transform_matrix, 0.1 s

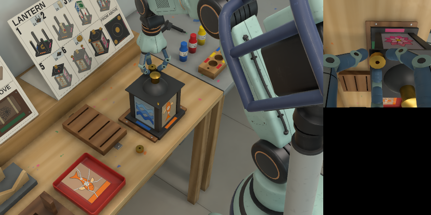R 420 -294 171, 0 0 -100, -68 74 0, 34, tips 0 -25 146, 21 12 146, -22 12 147. Base. Camera 59 656 1099, 22 -63 -74, -94 -33 0
matrix: -0.735 -0.678 0.000 0.420 -0.678 0.735 0.001 -0.294 -0.001 0.000 -1.000 0.171; gripper: 0.034; thumb: 0.000 -0.025 0.146; index: 0.021 0.012 0.146; middle: -0.022 0.012 0.147
base: 0.000 0.000 0.000

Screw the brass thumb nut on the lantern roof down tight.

matrix: -0.739 -0.674 0.001 0.420 -0.674 0.739 0.001 -0.294 -0.001 0.000 -1.000 0.171; gripper: 0.028; thumb: 0.000 -0.021 0.146; index: 0.017 0.010 0.146; middle: -0.018 0.010 0.147
